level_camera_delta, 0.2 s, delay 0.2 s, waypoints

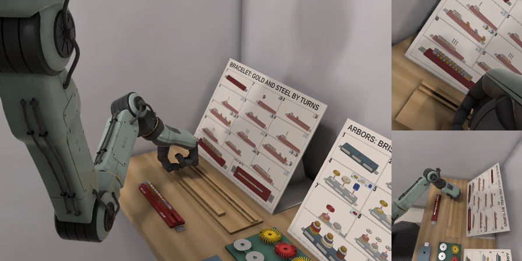R -55 728 1202, 6 100 3, 92 -7 40, 0, tips 22 47 129, 25 65 131, 8 52 90, -13 48 80. Camera 756, -1 45 89, 100 2 0

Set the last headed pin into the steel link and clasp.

R500480490499500499500t500502498i501497498m500500497r500500497
